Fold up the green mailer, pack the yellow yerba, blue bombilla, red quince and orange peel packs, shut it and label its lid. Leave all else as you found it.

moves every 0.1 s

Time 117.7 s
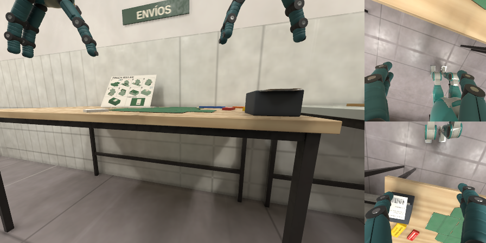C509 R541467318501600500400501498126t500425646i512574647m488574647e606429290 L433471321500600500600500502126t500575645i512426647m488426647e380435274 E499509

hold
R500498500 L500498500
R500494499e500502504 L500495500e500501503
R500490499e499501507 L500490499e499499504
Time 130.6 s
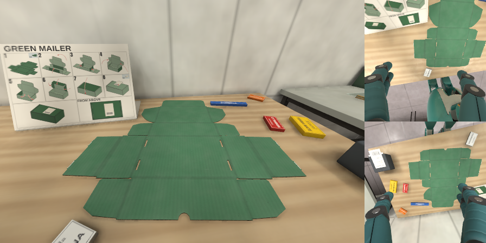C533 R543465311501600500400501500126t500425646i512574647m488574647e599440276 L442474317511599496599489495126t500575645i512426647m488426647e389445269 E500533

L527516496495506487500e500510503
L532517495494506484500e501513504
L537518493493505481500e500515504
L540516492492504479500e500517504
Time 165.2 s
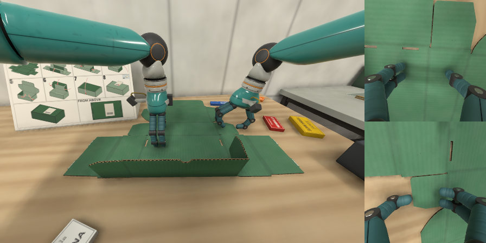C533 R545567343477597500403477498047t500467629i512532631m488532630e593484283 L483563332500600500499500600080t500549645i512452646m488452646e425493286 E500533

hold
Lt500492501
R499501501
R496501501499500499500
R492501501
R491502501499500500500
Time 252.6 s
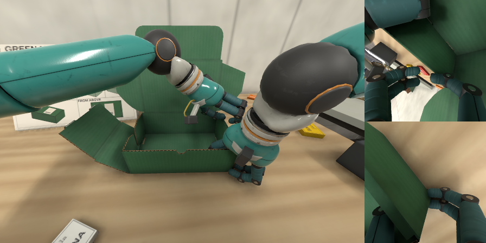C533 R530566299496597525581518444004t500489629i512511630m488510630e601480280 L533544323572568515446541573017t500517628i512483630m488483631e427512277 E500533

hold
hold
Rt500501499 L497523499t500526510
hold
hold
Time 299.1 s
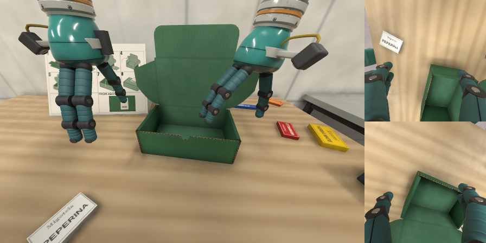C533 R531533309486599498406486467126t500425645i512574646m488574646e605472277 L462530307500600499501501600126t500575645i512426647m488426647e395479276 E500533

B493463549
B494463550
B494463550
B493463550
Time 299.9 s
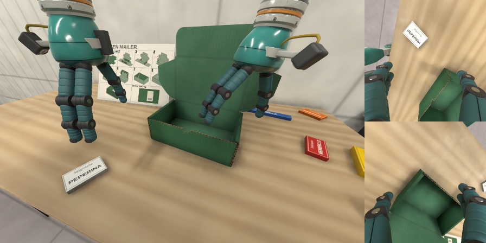C533 R531533309486599498406486467126t500425645i512574646m488574646e605472277 L462530307500600499501501600126t500575645i512426647m488426647e394479276 E500533

B495474535
B496477531
B496481526
B497486519
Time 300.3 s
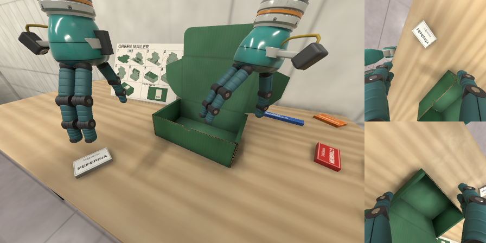C533 R531533309486599498406486467126t500425645i512574646m488574646e605472277 L462530307500600499501501600126t500575645i512426647m488426647e394479276 E500533

B498491513
B499495507
hold
B500499501
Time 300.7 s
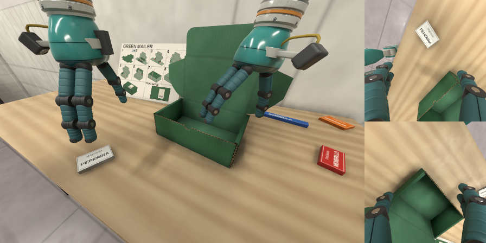C533 R531533309486599498406486467126t500425645i512574646m488574646e605472277 L462530307500600499501501600126t500575645i512426647m488426647e394479276 E500533

B500499502
B499497503
B499496505
B499495506
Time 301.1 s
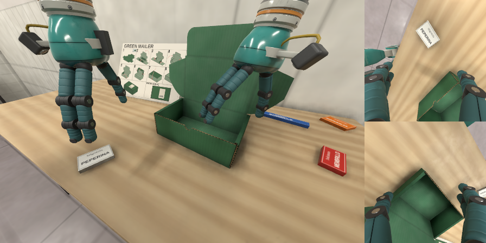C533 R531533309486599498406486467126t500425645i512574646m488574646e605472277 L462530307500600499501501600126t500575645i512426647m488426647e395479276 E500533

B499495507
B498494508
B498493510
B498492511
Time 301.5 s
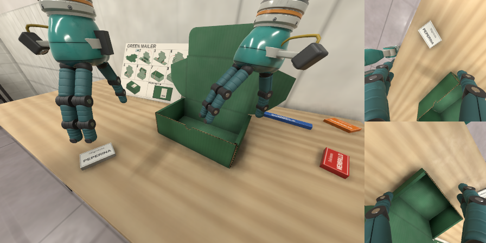C533 R531533309486599498406486467126t500425645i512574646m488574646e605472277 L462530307500600499501501600126t500575645i512426647m488426647e395479275 E500533

B499492511
B499491511
B498491512
B498491513
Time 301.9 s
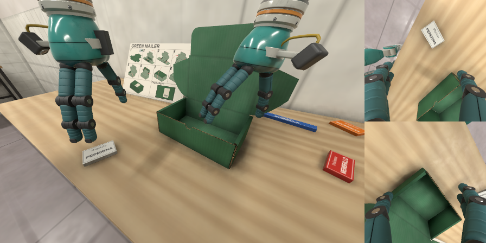C533 R531533309486599498406486467126t500425645i512574646m488574646e605472277 L462530307500600499501501600126t500575645i512426647m488426647e395479275 E500533

B498490514
B497490514
B497490514
B498489514
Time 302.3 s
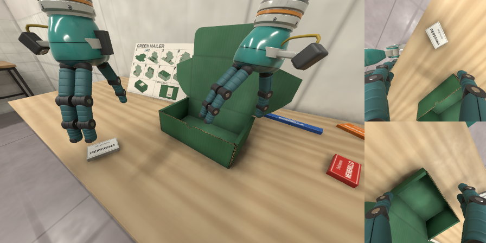C533 R531533309486599498406486467126t500425645i512574646m488574646e605472277 L462530307500600499501501600126t500575645i512426647m488426647e394479276 E500533

B498489514
B498490514
B498490514
B498490514
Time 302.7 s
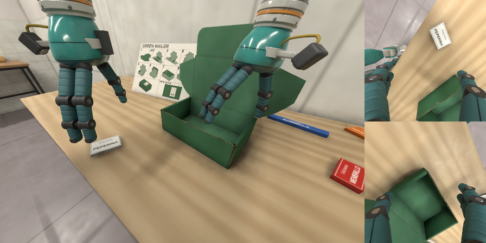C533 R531533309486599498406486467126t500425645i512574646m488574646e605472277 L462530307500600499501501600126t500575645i512426647m488426647e394479276 E500533

B498490513
B498491513
B498491512
B498491511
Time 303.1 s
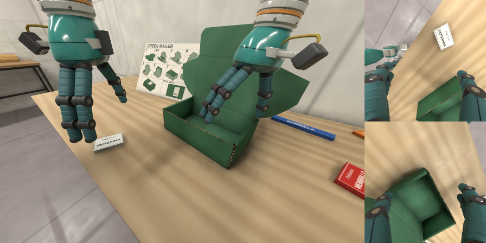C533 R531533309486599498406486467126t500425645i512574646m488574646e605472277 L462530307500600499501501600126t500575645i512426647m488426647e394479276 E500533

B498492510
B498493510
B499494509
B499494508
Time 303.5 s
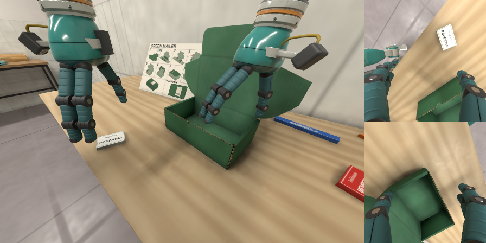C533 R531533309486599498406486467126t500425645i512574646m488574646e605472277 L462530307500600499501501600126t500575645i512426647m488426647e394479276 E500533

B499495507
B499496506
B499497504
B499498503
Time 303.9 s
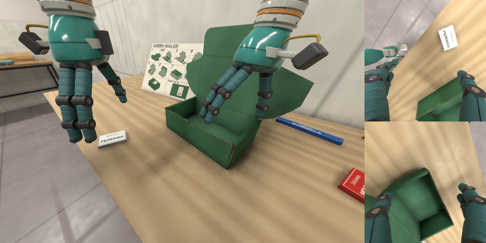C533 R531533309486599498406486467126t500425645i512574646m488574646e605472277 L462530307500600499501501600126t500575645i512426647m488426647e394479276 E500533

hold
hold
hold
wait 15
R519503490499511499500t500509500i500491500m500491500
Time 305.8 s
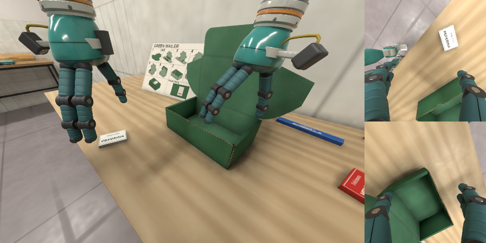C533 R531533309486599498406486467126t500425645i512574646m488574646e605472277 L462530307500600499501501600126t500575645i512426647m488426647e394479276 E500533

R538506480499521498500t500512500i500488500m500488500
R546507476499524498500t500511500i500488500m500488500
R545507477498523498500t500508500i500489500m500489500
R545507477498523498500t500507500i500489500m500488500
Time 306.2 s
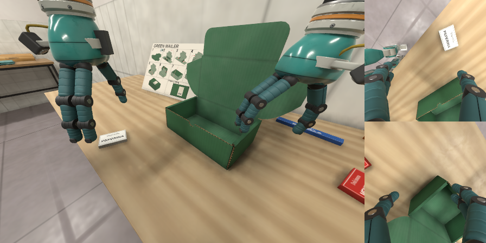C533 R549536300489599501401489500104t500438646i512560647m488559647e620470264 L462530307500600499501501600126t500575645i512426647m488426647e394479276 E500533

R544506477498522498500t500506500i500489500m500490500
R545506477498522498500t500506500i500496500m500496500
R545507477498521498500t500507500i500496500m500497500
R545507477498521498500t500499500i500497500m500497500
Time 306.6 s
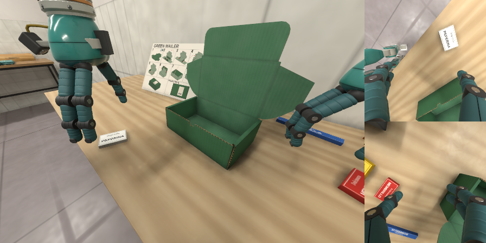C533 R568539290492600502406492533088t500446646i512551647m488551647e632464246 L462530307500600499501501600126t500575645i512426647m488426647e394479276 E500533

R545507477499521498500t500511501i500487500m500487500
R544507477499521498500t500503499i500499500m500499500
R544508477498521498500t500509499i500495500m500495500
R544509478498522498500t500498499i500506500m500505500
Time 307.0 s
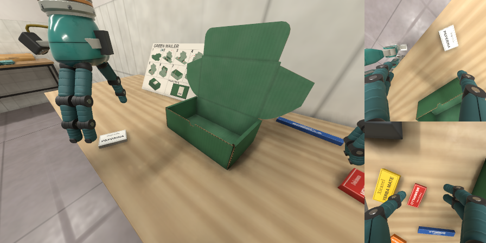C533 R588542279495600502421495562075t500452646i512545647m488545647e638454228 L462530307500600499501501600126t500575645i512426647m488426647e394479276 E500533

R545509478498522498500i500504500m500504500
R544510477498522498500
R542513478499523498500
R534521482499519498500
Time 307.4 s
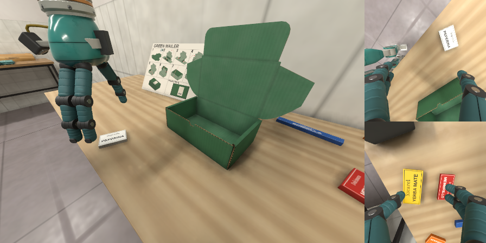C533 R607547269498600501447498585081t500450646i512548647m488548647e637445216 L462530307500600499501501600126t500575645i512426647m488426647e394479276 E500533

R525526488499513498500
R513518494499507499500
R504506498
hold
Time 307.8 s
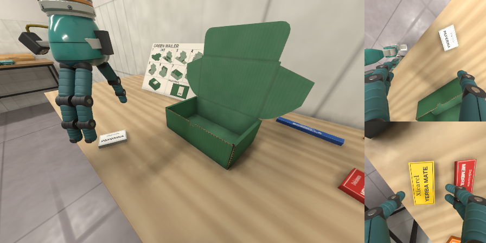C533 R614554266500600500458500591081t500450646i512548647m488548647e638446215 L462530307500600499501501600126t500575645i512426647m488426647e394479276 E500533

hold
R499501500
R499502500
R498503498
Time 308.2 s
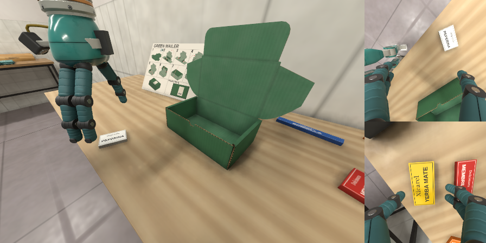C533 R614554266500600500458500591081t500450646i512548647m488548647e638446216 L462530307500600499501501600126t500575645i512426647m488426647e394479276 E500533

R498504497
R498504497
R498504498
R498505498
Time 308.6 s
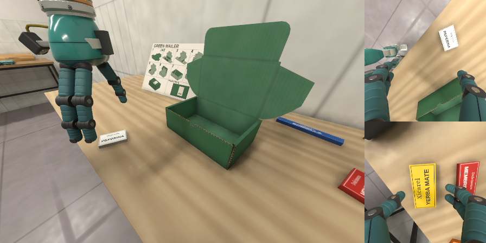C533 R613556265500600500458500591081t500450646i512548647m488548647e638447216 L462530307500600499501501600126t500575645i512426647m488426647e394479276 E500533

R499505498
R500505499
R500506500
R500506500
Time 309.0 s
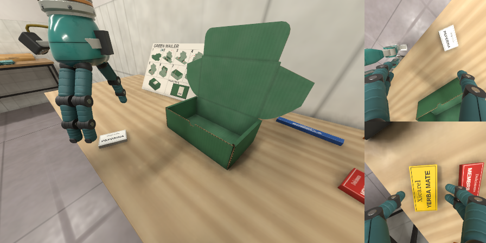C533 R612558264500600500458500591081t500450646i512548647m488548647e638449217 L462530307500600499501501600126t500575645i512426647m488426647e395479276 E500533

R500505500
R500505500
R500506500
R500506500
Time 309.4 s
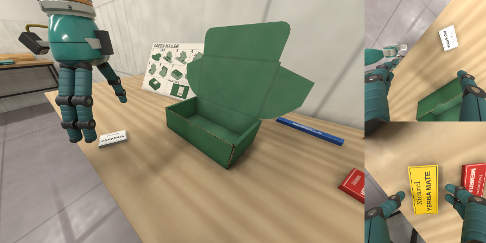C533 R612561264500600500458500591081t500450646i512548647m488548647e639450218 L462530307500600499501501600126t500575645i512426647m488426647e395479276 E500533

R500506500
R500505500
R500505500
R500506500
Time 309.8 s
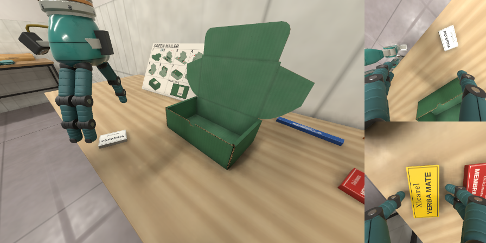C533 R612563264500600500458500591081t500450646i512548647m488548647e639452219 L462530307500600499501501600126t500575645i512426647m488426647e394479276 E500533

R500506500
R500505500
R500500500i500501500m500501500
hold
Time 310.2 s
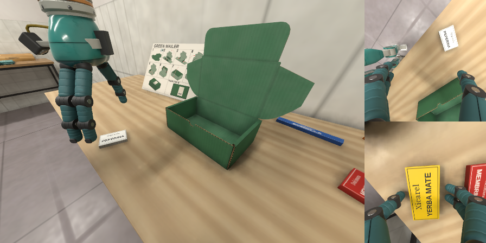C533 R612564264500600500458500591081t500450645i512548647m488549647e639453219 L462530307500600499501501600126t500575645i512426647m488426647e395479276 E500533

Rm500501500
hold
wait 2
R500499500
hold
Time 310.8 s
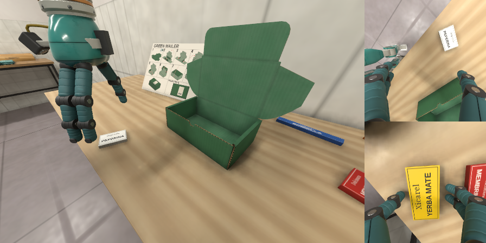C533 R612564264500600500458500591082t500450646i512549647m488549647e639453219 L462530307500600499501501600126t500575645i512426647m488426647e395479276 E500533

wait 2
Rt500505500i500496500m500495500
hold
Ri500495500m500495500
Rt500502500i500495500m500495500
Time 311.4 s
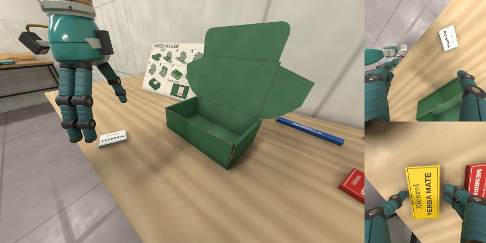C533 R612564264500600500458500591074t500454646i512545647m488545647e639453219 L462530307500600499501501600126t500575645i512426647m488426647e394479276 E500533

Ri500495500m500495500
Rt500502500i500495500m500495500
Rt500504500i500495500m500495500
Rt500505500i500495500m500495500
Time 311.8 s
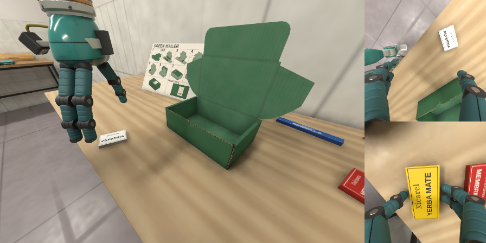C533 R612564264500600500458500591066t500456646i512539647m488539647e639453219 L462530307500600499501501600126t500575645i512426647m488426647e394479276 E500533

Rt500505500i500495500m500495500
Rt500505500i500495500m500495500
Rt500505500i500495500m500495500
Rt500505500i500495500m500495500
Rt500503500i500498500m500498500
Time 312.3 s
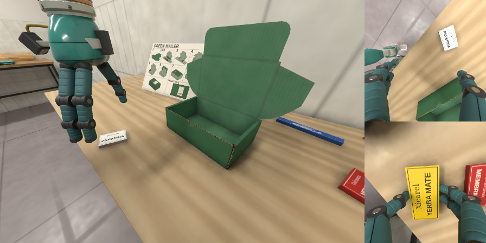C533 R612564264500600500458500591054t500463646i512534647m488534647e639453219 L462530307500600499501501600126t500575645i512426647m488426647e394479276 E500533

Rt500509499i500494499m500494499
Rt500515497i500489498m500489498
Rt500518496i500487497m500487497
Rt500518496i500485497m500485497
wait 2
R499477501
R496457503
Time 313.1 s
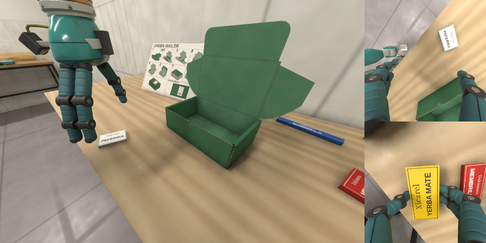C533 R612557265500600500458500591052t500464645i512533647m488533647e638450218 L462530307500600499501501600126t500575645i512426647m488426647e394479276 E500533

R480459511500498499500
R464473519500496500500
R457481525500496500500
R455483526500496500500
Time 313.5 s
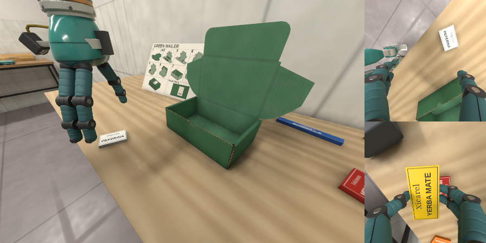C533 R597546273501600500453500588052t500464645i512533647m488533647e638450221 L462530307500600499501501600126t500575645i512426647m488426647e394479276 E500533

R454485526500496500500
R454486526500496500500
R454488527500495500500
R455490528500495500500e483524548
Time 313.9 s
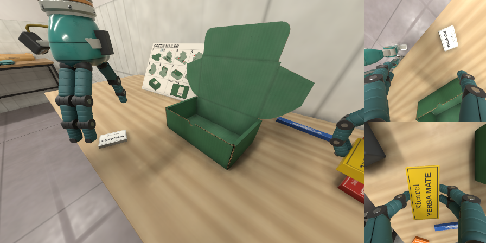C533 R577540285501600500447500585052t500464645i512533647m488533647e636463239 L462530307500600499501501600126t500575645i512426647m488426647e394479276 E500533

R455492528500496500500e477521549
R455493529500496500500e473519547
R455495530500496501500
R456496532500495500500
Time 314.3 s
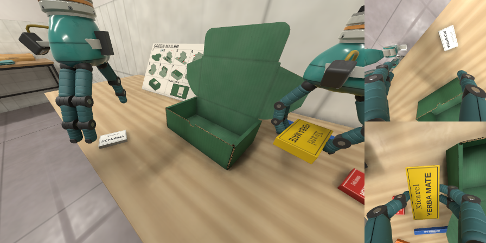C533 R557538298500600500442500582052t500464645i512533647m488533647e624472260 L462530307500600499501501600126t500575645i512426647m488426647e395479276 E500533

R458498533500495500500
R459498535501495500500
R461500536501495500500
R462501538501495500500
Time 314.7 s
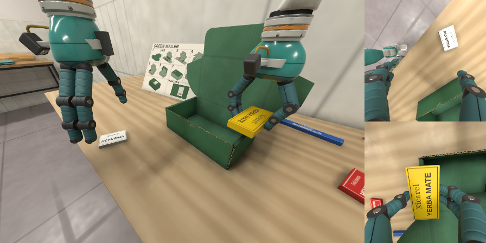C533 R540537314501600500436500577052t500464645i512533647m488533647e606477276 L462530307500600499501501600126t500575645i512426647m488426647e395479276 E500533

R465502541500495500500
R470502540500495501500
R482501525501497501500
R494500508
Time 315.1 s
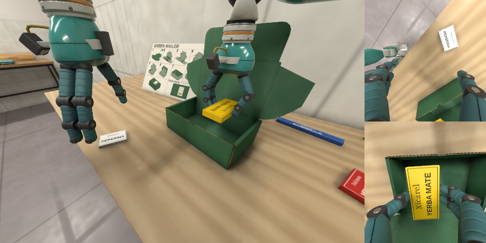C533 R529538327500600500432501573052t500464645i512533647m488533647e590478284 L462530307500600499501501600126t500575645i512426647m488426647e395479275 E500533

hold
hold
R500514500
R500528501
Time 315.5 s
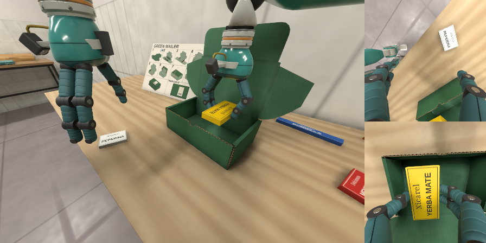C533 R529542327500600500432500573052t500464645i512533647m488533647e590479284 L462530307500600499501501600126t500575645i512426647m488426647e395479276 E500533

R501534500e498514499
R501533500
R500533500
R500530500
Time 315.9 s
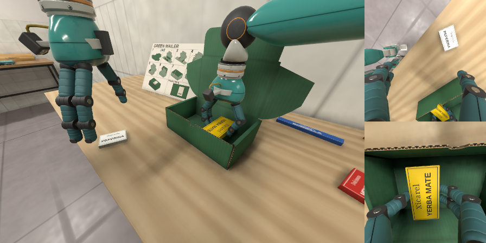C533 R529556327500600500432500573052t500464645i512533647m488533647e589486284 L462530307500600499501501600126t500575645i512426647m488426647e394479276 E500533

R500519500
hold
hold
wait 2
R500502500
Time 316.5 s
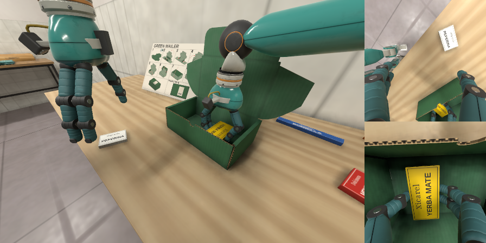C533 R529559327500600500432500573052t500464645i512533647m488533647e588489283 L462530307500600499501501600126t500575645i512426647m488426647e394479276 E500533

R500505500
R500506500
R500505500
R500505500
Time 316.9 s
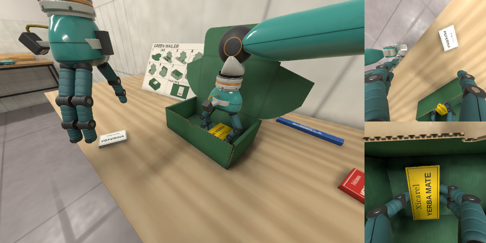C533 R529562327500600500432500573052t500464645i512533647m488533647e588490283 L462530307500600499501501600126t500575645i512426647m488426647e394479276 E500533

R500505500
R500505500
R500505500
R500506500
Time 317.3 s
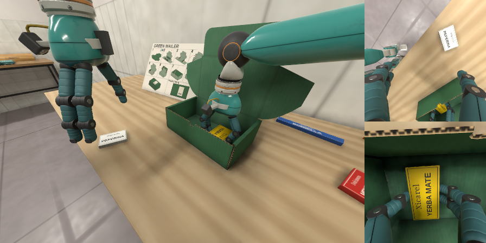C533 R529564327500600500432500573052t500464645i512533647m488533647e587491283 L462530307500600499501501600126t500575645i512426647m488426647e395479276 E500533

R500500500
hold
hold
hold
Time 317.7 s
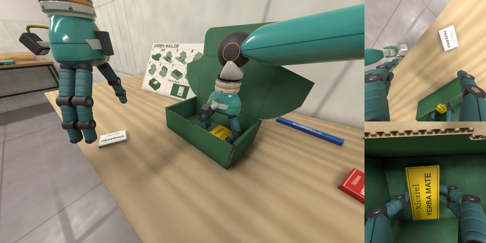C533 R529564327500600500432500573052t500464645i512532647m488533647e587491283 L462530307500600499501501600126t500575645i512426647m488426647e395479276 E500533

hold
hold
hold
R500499500
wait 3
Rt500509499i500493499m500493499
Rt500499500i500499500m500499500
Rt500499500i500501500m500501500
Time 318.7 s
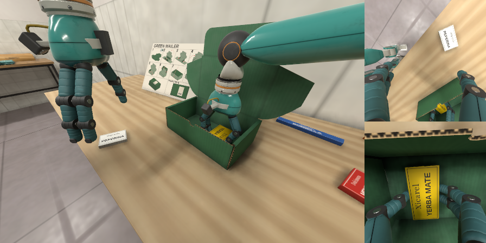C533 R529563327500600500432500573054t500461646i512533647m488533647e587491283 L462530307500600499501501600126t500575645i512426647m488426647e394479276 E500533

Rt500498500i500503500m500503500
Rt500497500i500504500m500504500
Rt500494500i500509500m500509500
Rm500507500
Rt500498500i500505500
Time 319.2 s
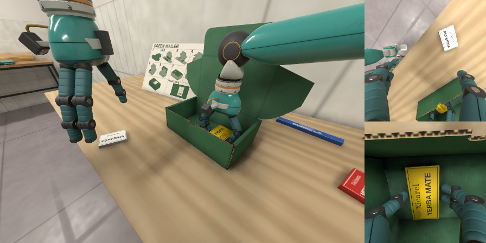C533 R529563327500600500432500573067t500456646i512541647m488541647e587491283 L462530307500600499501501600126t500575645i512426647m488426647e394479276 E500533

hold
hold
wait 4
R500492500
R500476500
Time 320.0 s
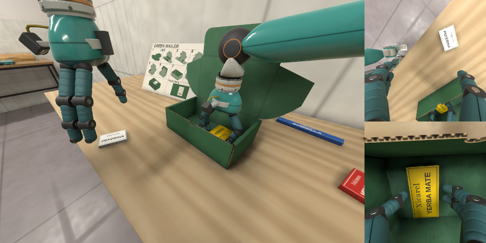C533 R529561327500600500432500573069t500456646i512542647m488542647e588490283 L462530307500600499501501600126t500575645i512426647m488426647e395479276 E500533

R500464500
R500462499
R500463500
R500463500
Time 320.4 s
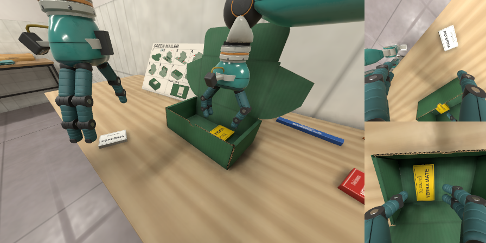C533 R529544327500600501432499573069t500456646i512542647m488542647e590483284 L462530307500600499501501600126t500575645i512426647m488426647e395479276 E500533

R500471500
R500486500
R500497500
hold
hold
